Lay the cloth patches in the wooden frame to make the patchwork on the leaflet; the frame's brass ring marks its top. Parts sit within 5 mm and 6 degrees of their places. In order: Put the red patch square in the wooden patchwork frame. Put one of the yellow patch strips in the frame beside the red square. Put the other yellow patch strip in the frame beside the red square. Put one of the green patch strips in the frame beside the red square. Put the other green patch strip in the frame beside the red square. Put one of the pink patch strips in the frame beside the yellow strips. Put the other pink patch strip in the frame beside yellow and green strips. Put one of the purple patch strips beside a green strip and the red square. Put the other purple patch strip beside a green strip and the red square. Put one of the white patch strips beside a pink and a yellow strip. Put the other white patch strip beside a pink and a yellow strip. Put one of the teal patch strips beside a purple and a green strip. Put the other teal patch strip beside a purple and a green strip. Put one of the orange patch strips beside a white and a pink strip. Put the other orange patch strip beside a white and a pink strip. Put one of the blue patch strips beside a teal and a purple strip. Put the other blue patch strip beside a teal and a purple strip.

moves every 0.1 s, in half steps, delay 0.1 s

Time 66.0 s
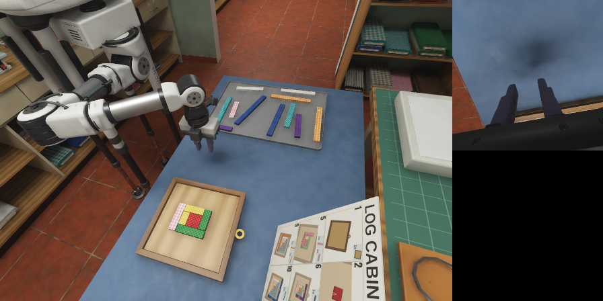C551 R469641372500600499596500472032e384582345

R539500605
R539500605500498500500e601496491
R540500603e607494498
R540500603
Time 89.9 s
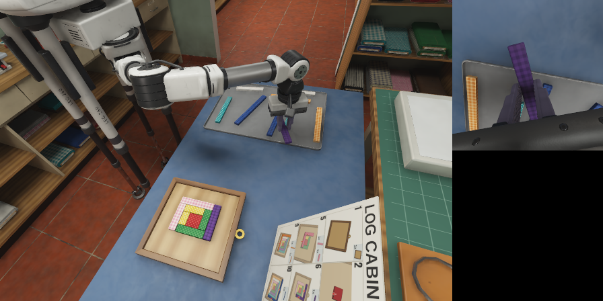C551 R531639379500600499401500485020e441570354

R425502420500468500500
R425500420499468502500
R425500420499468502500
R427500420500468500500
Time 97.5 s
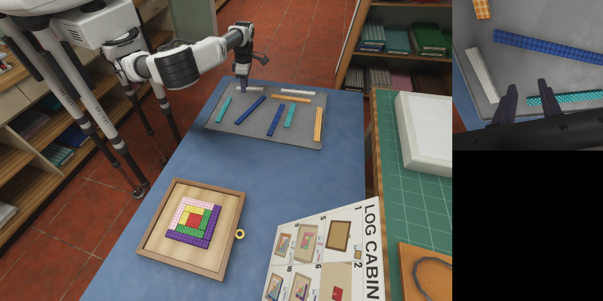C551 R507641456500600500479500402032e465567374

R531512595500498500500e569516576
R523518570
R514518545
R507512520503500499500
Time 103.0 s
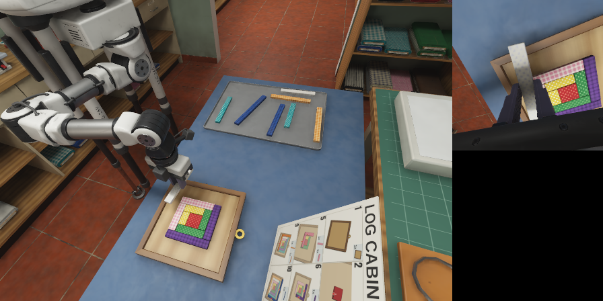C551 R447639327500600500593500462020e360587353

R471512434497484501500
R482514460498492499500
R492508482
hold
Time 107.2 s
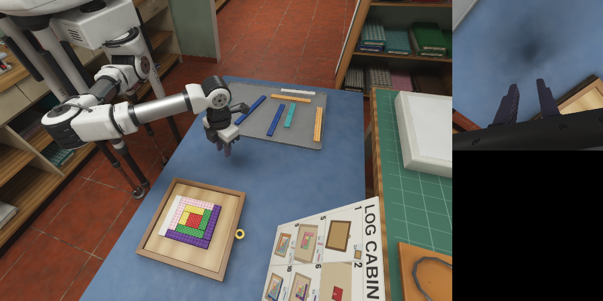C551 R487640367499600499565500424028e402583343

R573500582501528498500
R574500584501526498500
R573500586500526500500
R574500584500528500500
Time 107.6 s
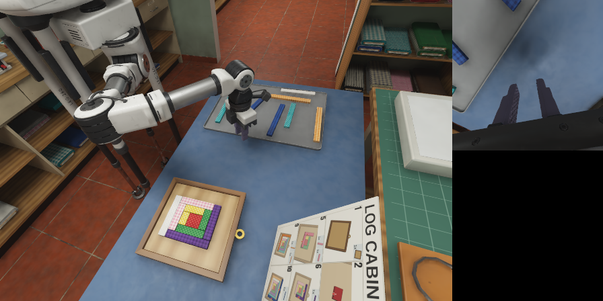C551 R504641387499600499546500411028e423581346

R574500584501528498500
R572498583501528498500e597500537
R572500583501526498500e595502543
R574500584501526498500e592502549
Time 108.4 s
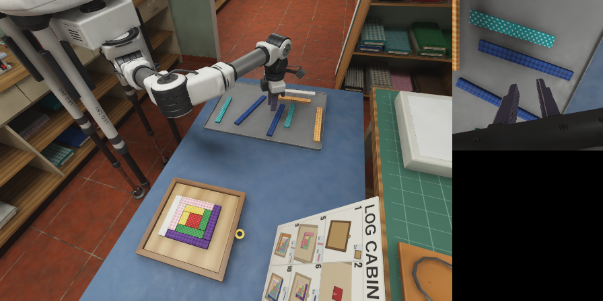C551 R533641420499600499510500400028e463580367

R574498584499528497500
R574500584499528497500
R574502584501526498500
R573504582501526498500
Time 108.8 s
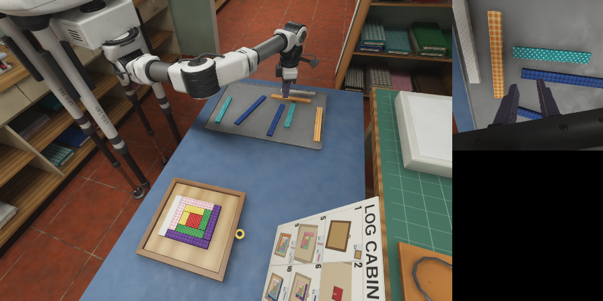C551 R548641438500600499490499401028e478580385

R570508578501526498500
R564512571501522498500
R546518551501516498500
R528520531499508497500
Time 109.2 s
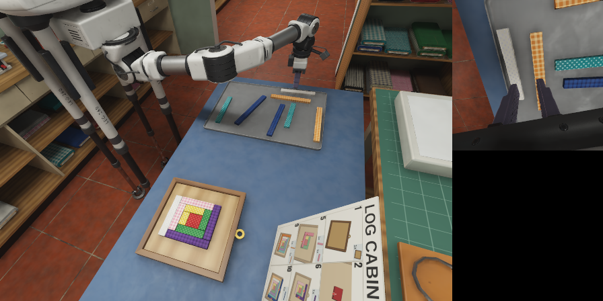C551 R561643454500600500473500404028e488583403

R513514512
hold
R501502498500500500500
R501500498
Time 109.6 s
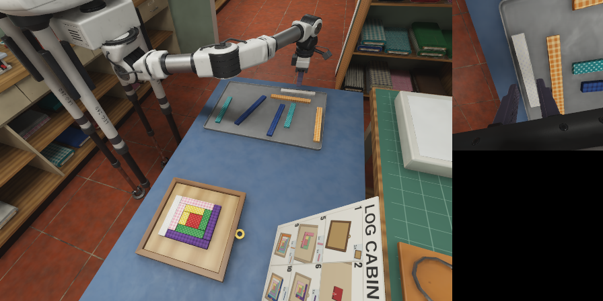C551 R564645457501600499471499404028e488584406

hold
R500502500
R500512500
R500524500
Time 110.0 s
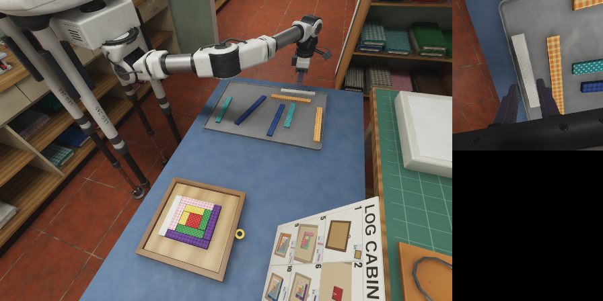C551 R564646457500600499471499404028e489584406

R501538498
R501544498500502500500
R500538500
R500526500
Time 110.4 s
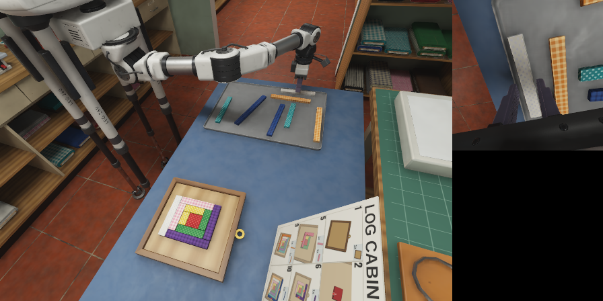C551 R564654456500600499470499405028e489588406

R500512500
hold
hold
R500500500500500500472
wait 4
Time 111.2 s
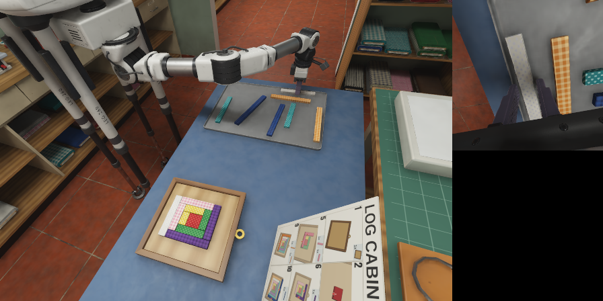C551 R564656456500600499470499405028e489589406

hold
hold
hold
R500498500
R500484500
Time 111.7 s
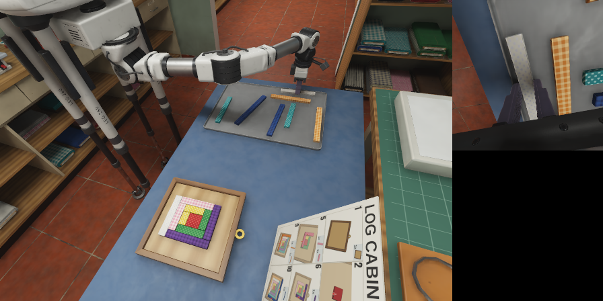C551 R564655456500600499470499405020e489589406

R495466496
R482444480
R469432459
R452440437
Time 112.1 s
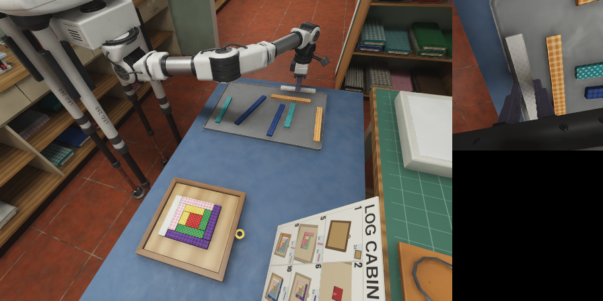C551 R562647454501600499470499405020e486583400

R439458423
R431476416501498503500e442486403
R428486412e435494404
R429496410
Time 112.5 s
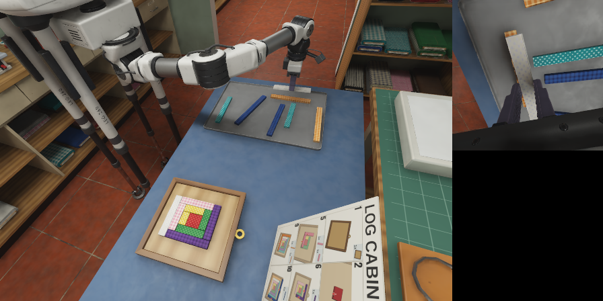C551 R547639435501600500471500404020e475579380

R429500410
R429500410
R429500410
R429502410
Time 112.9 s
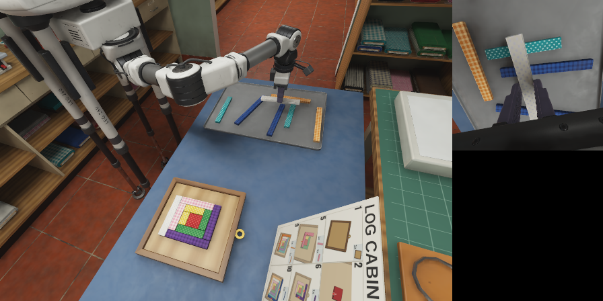C551 R532638416500600500471500404020e458578363

R429502410
R430500411
R430500413
R428500412498498499500
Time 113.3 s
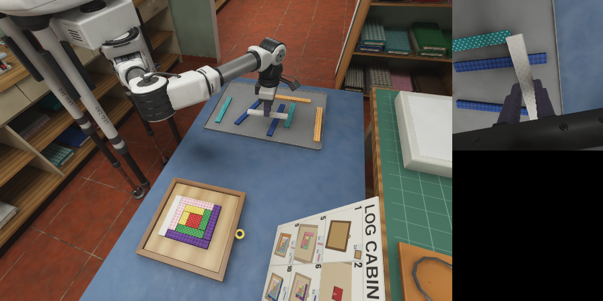C551 R518638398500600500471500404020e439577352

R429502410
R430500411
R430500411
R430500413e405510483
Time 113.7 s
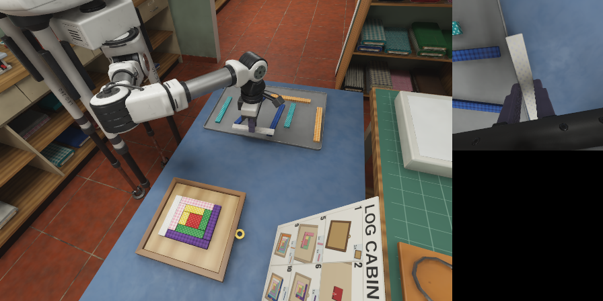C551 R505638381501600500471500404020e418577345

R428500412
R428500412
R430500411
R430500411
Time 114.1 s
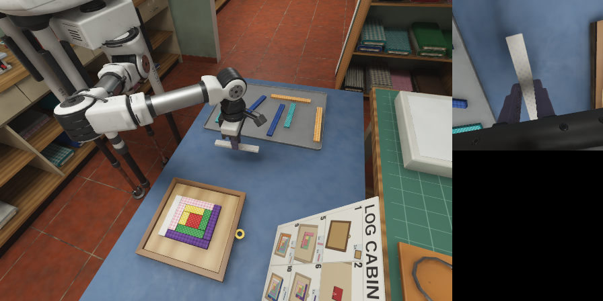C551 R488638360501600500472500404020e398579344

R430500411
R430502411
R430504413
R433506416
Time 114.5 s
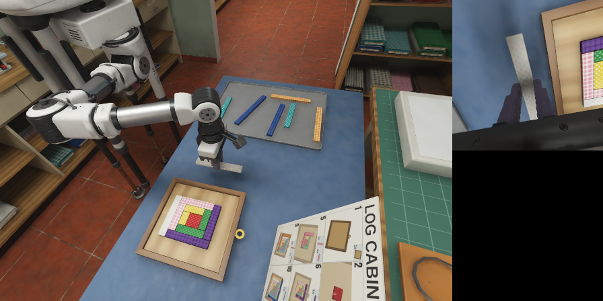C551 R473639341501600500471500404020e382580346

R439508423
R454512442
R472514463
R488508482
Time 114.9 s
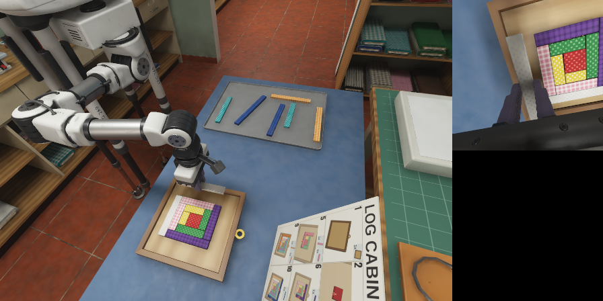C551 R463641329500600500471500404020e374582348

R496502494
hold
hold
R499512502
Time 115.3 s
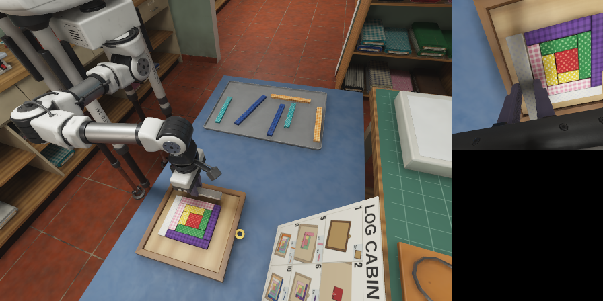C551 R463642328500600499471500404020e374582348

R501524503500498500500
R501534503
R501536503
R501530503
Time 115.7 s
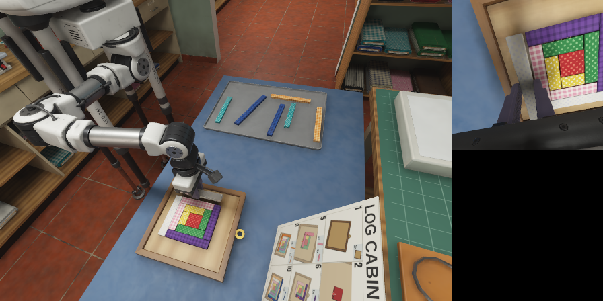C551 R463648328500600499472500404020e373585348

R499520502
R501514498
R500510496
R499506497
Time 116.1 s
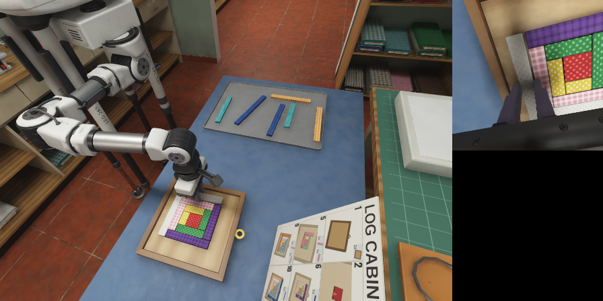C551 R463651328500600499472500404020e374587347

hold
R500500500501500503500
R500500500
R500500500500500500500
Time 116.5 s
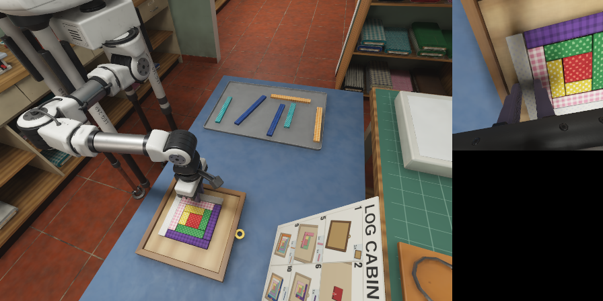C551 R463652328499600500472500404020e374587347

hold
R500500500500500500510
R500500500500500500504
hold
hold
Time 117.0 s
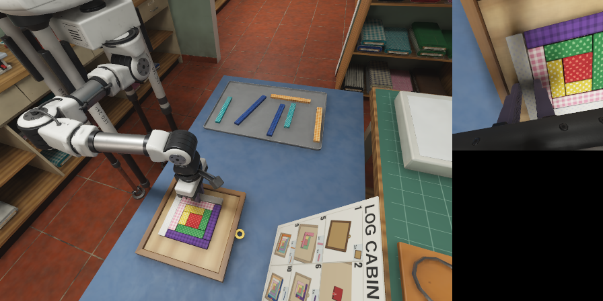C551 R463652328500600500472500404020e374587347

hold
hold
hold
hold
R503486503500500500508e500500500
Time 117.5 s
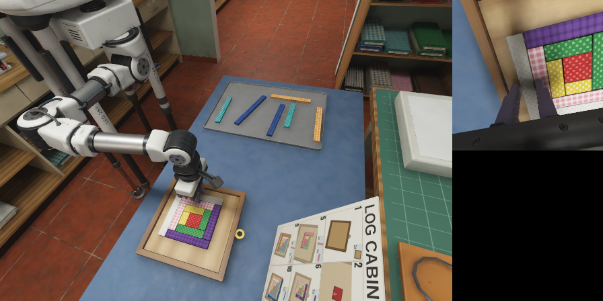C551 R463651328500600500472500404024e374587347

R508470507500498500500
R526456526500488500500
R544454546500478500500
R562464566500470500500
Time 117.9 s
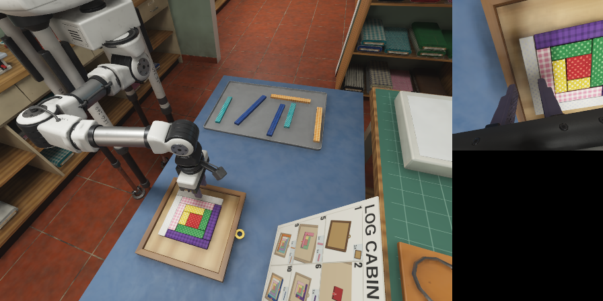C551 R468644333500600500480500402032e378584347

R571478574500464500500
R576490579500462500500
R576494579500462500500
R574498578500462500500
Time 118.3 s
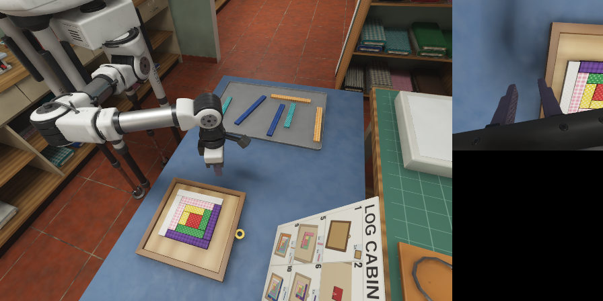C551 R485640352500600499510499401032e392582344

R576500579500462500500
R576500579500464500500
R576500579500464500500e592508503
R576500579500462500500
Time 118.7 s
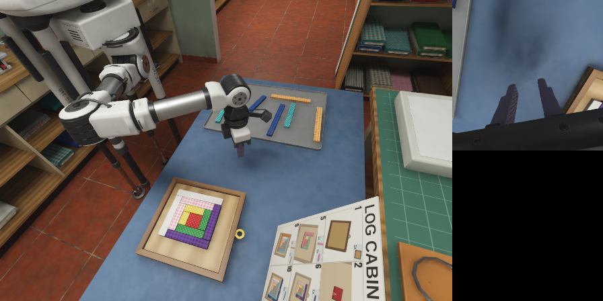C551 R501640368499600499537499407032e411582344

R576500579501462498500
R576500579501464498500
R575500580500464500500
R575500580500462500500
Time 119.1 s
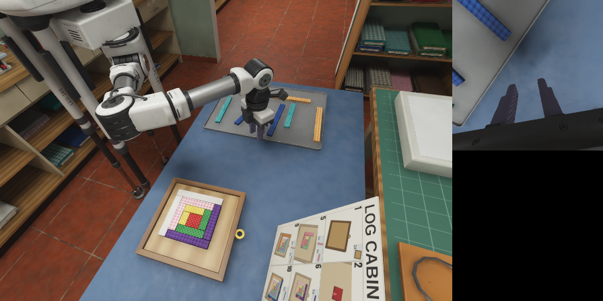C551 R517640385499600499560500420032e431582348

R576500579501462498500
R576500579501462498500
R576500579500462500500
R576502579500464500500
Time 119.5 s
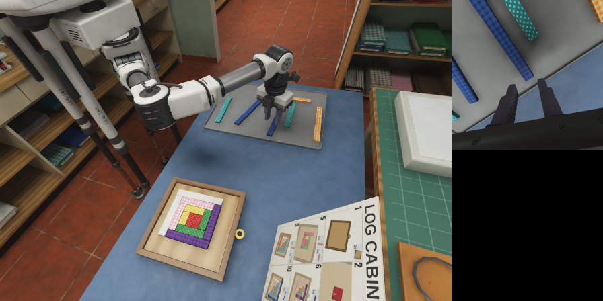C551 R533640402499600499580500440032e451583357

R574504578501464498500
R571508574501464498500
R565514568501468498500
R547518549500478500500
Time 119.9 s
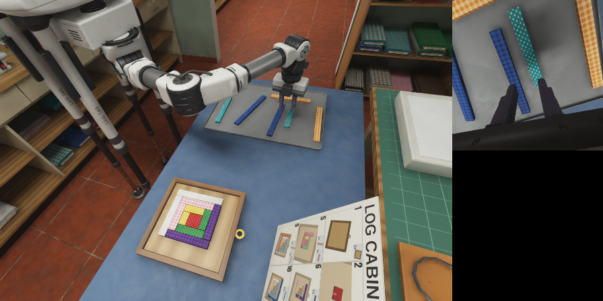C551 R545642416500600499591500459032e467585370

R527520528500488500500
R513512512
hold
hold
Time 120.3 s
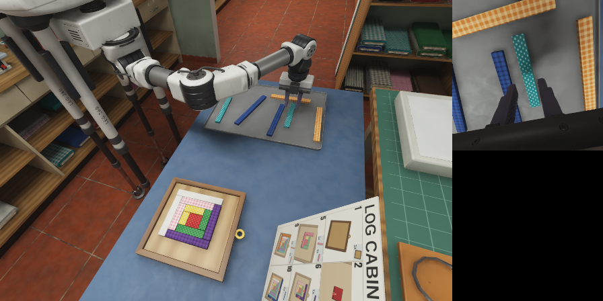C551 R549645420500600499593500464032e471586374

hold
hold
R500514500
R500530500
R500544500
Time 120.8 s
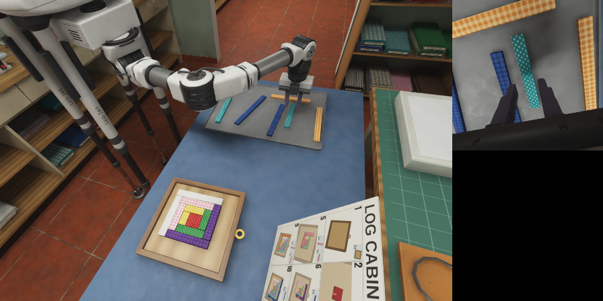C551 R549648420500600499593500464032e471588374

R501546498
R501538498
R498526499501502498500
R500512500
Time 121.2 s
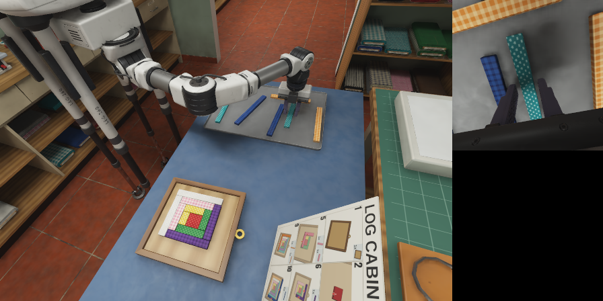C551 R549656419500600499593500464032e471591373

R500504500
hold
hold
R500500500500500500468
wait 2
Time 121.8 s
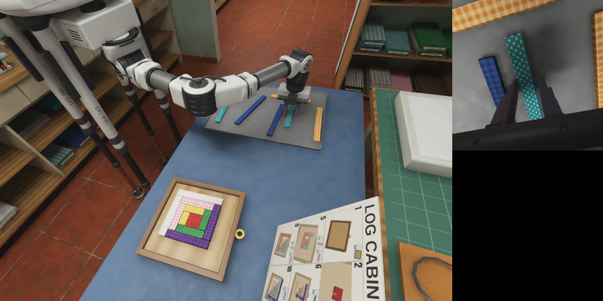C551 R549656419501600499593499463028e471592373

hold
hold
hold
R500492500
R499476497
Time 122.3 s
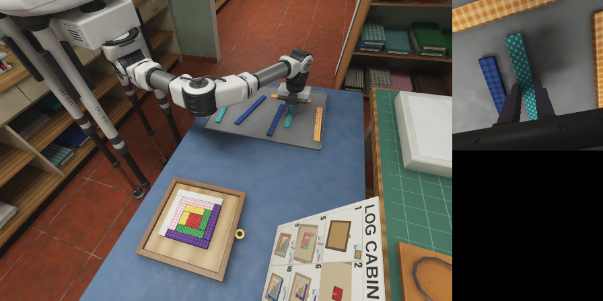C551 R549655419500600499593499463020e471591373

R492456488
R483436474500498500500
R470434453
R457446431499498502500e446480452
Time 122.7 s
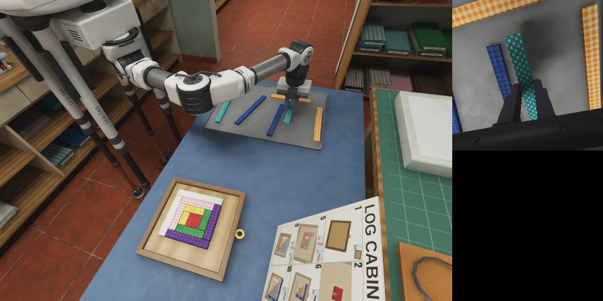C551 R546644414501600499593499464020e466585369

R446464415499498502500
R444478410
R442490409499498502500
R442496409
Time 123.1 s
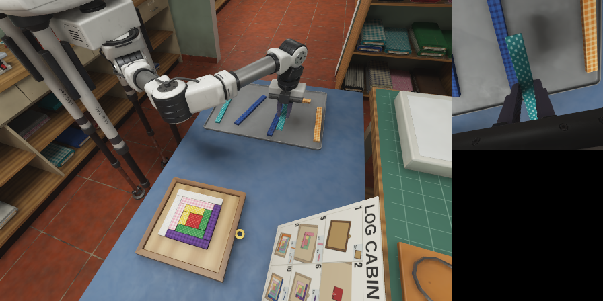C551 R534639396500600499594499465020e452584357

R441500407500498500500
R441500407500498500500
R443500407
R443500407499498502500
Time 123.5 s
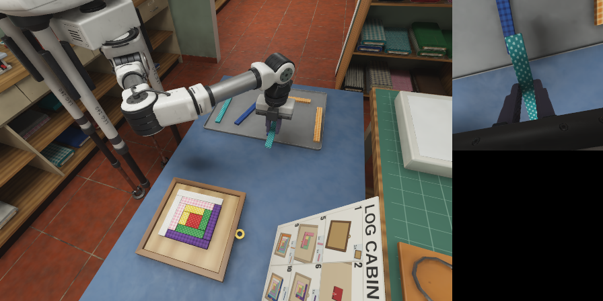C551 R522639376500600499594499467020e435584349

R443502407
R440500409500498500500
R440500409500498500500
R443500407500498500500
